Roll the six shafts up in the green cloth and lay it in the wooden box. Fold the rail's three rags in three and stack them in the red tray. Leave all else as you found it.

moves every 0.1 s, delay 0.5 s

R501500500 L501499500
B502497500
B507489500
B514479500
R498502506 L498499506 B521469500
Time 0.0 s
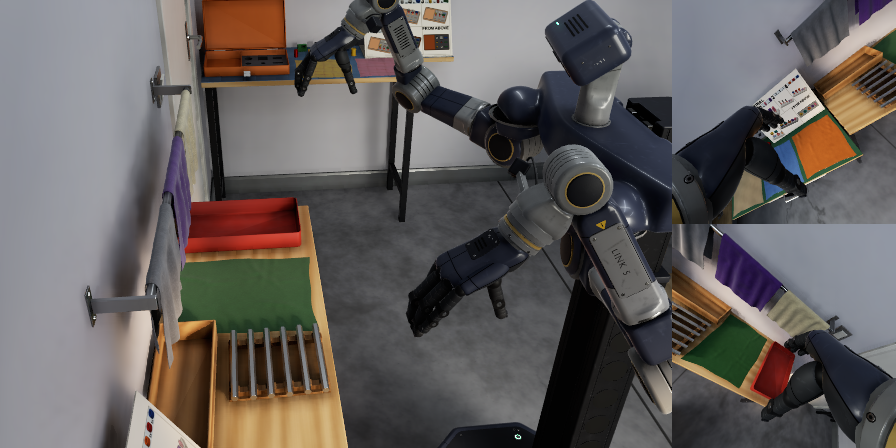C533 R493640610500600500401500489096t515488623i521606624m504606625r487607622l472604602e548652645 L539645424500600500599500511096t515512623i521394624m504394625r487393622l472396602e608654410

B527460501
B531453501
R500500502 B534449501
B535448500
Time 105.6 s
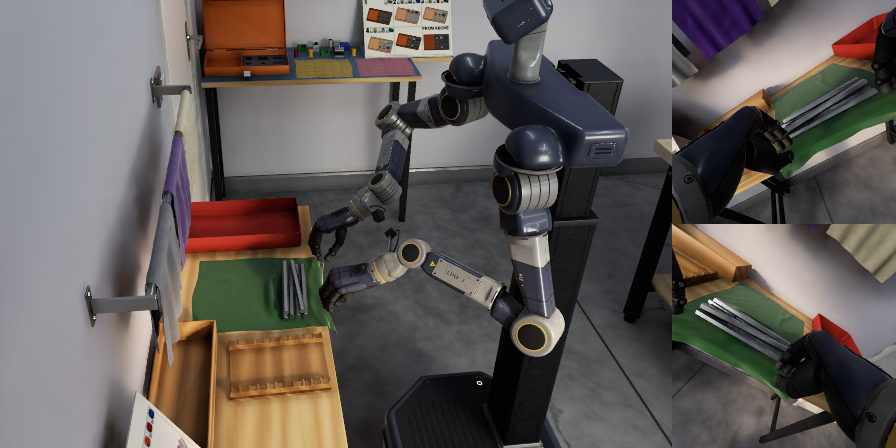C533 R491752608478596484404476489005t516536624i521557626m504557625r487557621l472559610e546701696 L498751561466593510594533511006t515464624i521443626m504444625r487443622l473441609e603729513

Re533524477
Re532522475
Re530519473
Re527515473
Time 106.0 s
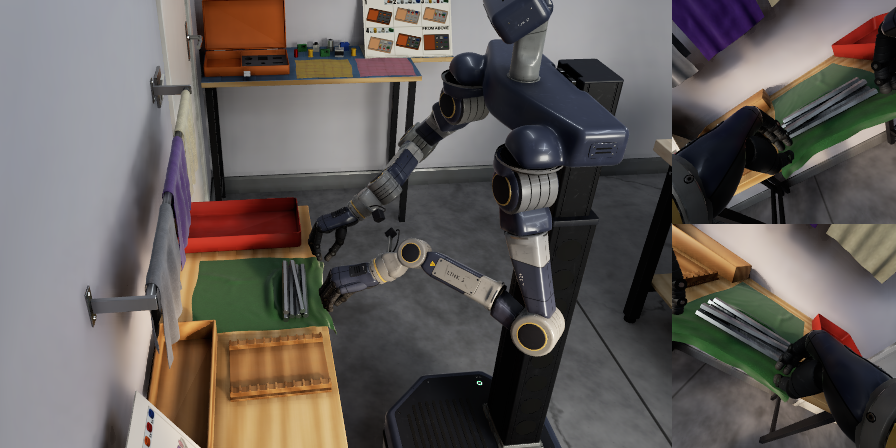C533 R491752607478596483404476489005t516536624i521557626m504557625r487557621l472559610e563715690 L498751561466593510594533511006t515464624i521443626m504444625r487443622l473441609e603729513

Re523513473
Re517510478
R500499500
hold
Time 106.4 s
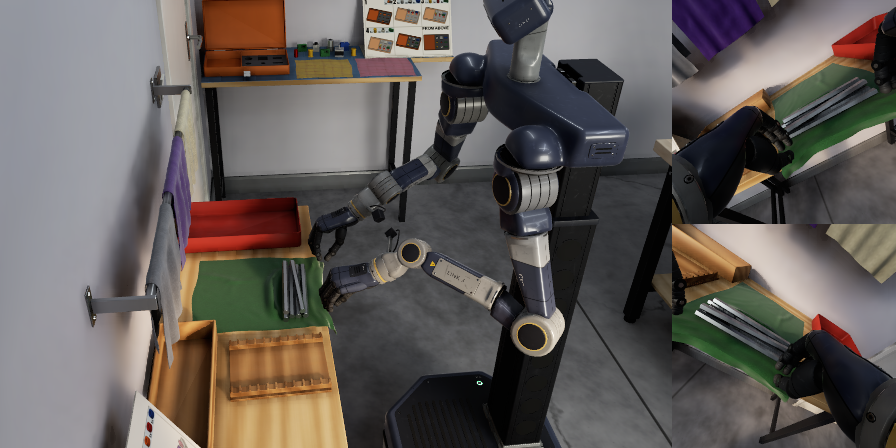C533 R491752608477596483404476489005t516536624i521557626m504557625r487557621l472559610e577724680 L498751561466593510594533511006t515464624i521443626m504444625r487443622l473441609e603729513

hold
hold
R500500500 L500499500 B499500500
R498500498 L498499498 B497499500
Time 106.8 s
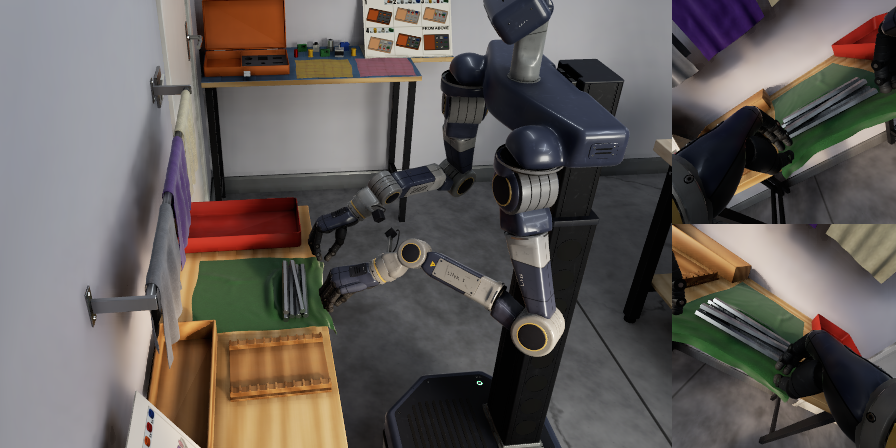C533 R491752607477596483404475489005t516536624i521557626m504557625r487557621l472559610e584728671 L498751561466593510594533511006t515464624i521443626m504444625r487443622l473441609e603729513

R496499496 L496500497 B494497500
R494499496 L493500496 B492496500
R492499496 L491499495 B490496500
R490499494 L490499494 B488495500
R489500493 L489499493 B487494500
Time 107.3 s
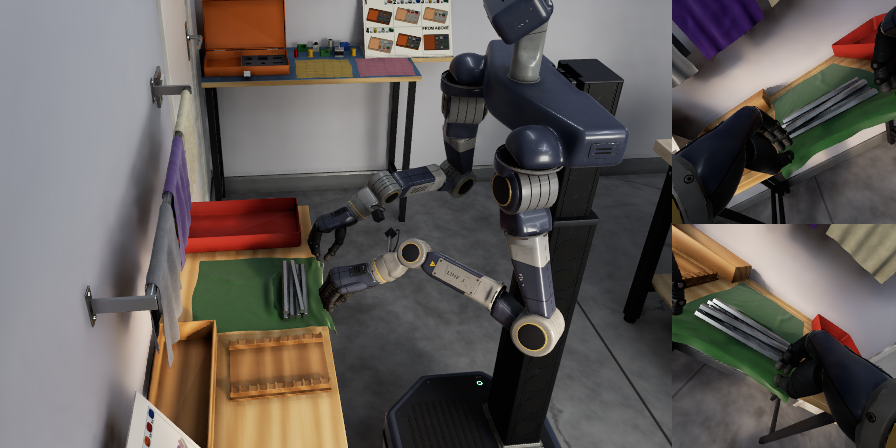C533 R491752607478596484404476489005t516536624i521557626m504557625r487557621l472559610e584729671 L498751561466593510594533511006t515464624i521443626m504444625r487443622l473441609e603729514

R489500494 L490499493 B487495500
R490499495 L491500494 B488495500
R492499494 L491500495 B490496500
R493500495 L493500496 B492497500
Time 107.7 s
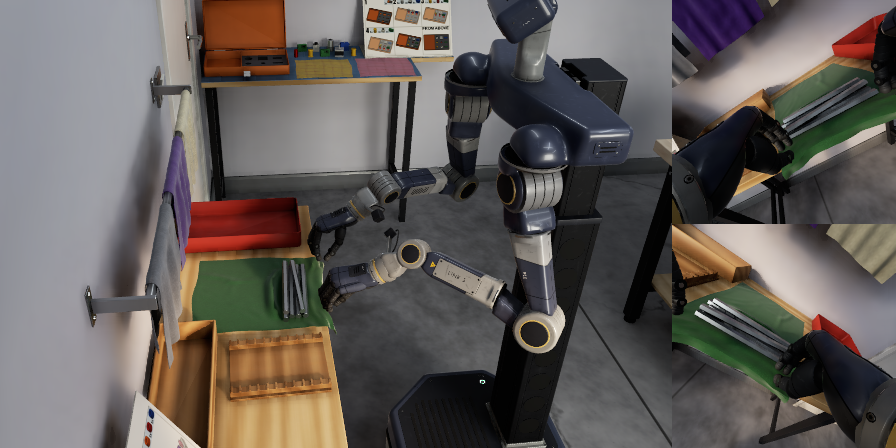C533 R491752607478596483404476489005t516536624i521557626m504557625r487557621l472559610e587731666 L497751561466593510594533511006t515464624i521443626m504444625r487443622l473441609e606730519

R495500497 L495499497 B495498500
hold
hold
hold
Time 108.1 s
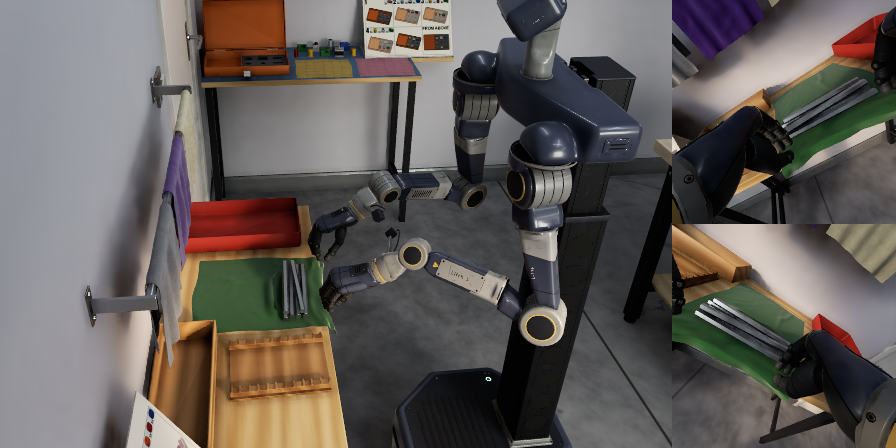C533 R492752607478596483404476489005t516536624i521557626m504557625r487557621l472559610e592734658 L498751561466593510594533510006t515464624i521443626m504444625r487443622l473441609e609732526

hold
hold
hold
hold
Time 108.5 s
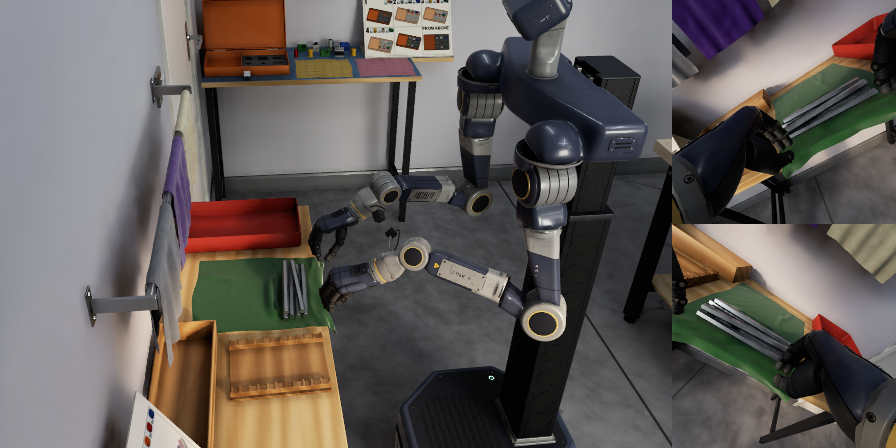C533 R491752607478596483404476489005t516536624i521557626m504557625r487557621l472559610e593734656 L498751561466593510594533511006t515464624i521443626m504444625r487443622l473441609e610732528

R502500501500500502500t499497500i500503500m500503500r500503500l500503500 L501500500500500501500t500502500i500497500m500497500r500497500l500497500
R502500501500500504500t499489500i500511500m500511500r500512500l501507500 L502500500500500503500t500510500i500489500m500489500r500489500l500492500
R504500501500500506500t500481500i500515500m500519500r500518500l500517500e495494533 L503500500499500505500t500519500i500486500m500483500r500483500l499486501e502495482
R505499502500501509500t500482500i500517500m500515500e493491542 L504500500498499507500t500519500i500481500m500487500l500483500
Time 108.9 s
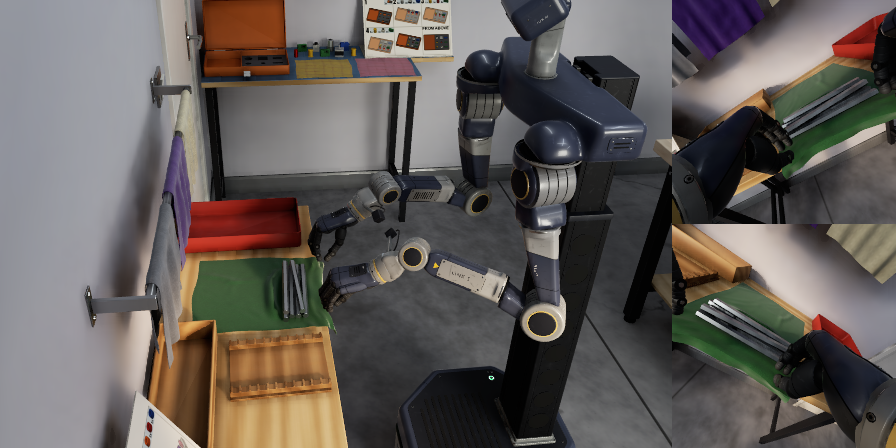C533 R491752607478596483404476489005t516536624i521557626m504557625r487557621l472559610e593734656 L498751561466593510594533511006t515464624i521443626m504444625r487443622l473441609e610732528

R505500502500501511500i500513500m500512500r500511500l500512500e495488541 L505501501498499509500m500487500r500489500l501487500e504492477
R506501503499500513500l500507499e498487535 L505501500498500511500r500493500l501492499e504491476
R507501503499500514500t500498500m500503500e502488529 L506502500498500512500m500495500e505491480
R508501503499501515500e503490522 L506502500498499512500e505493485
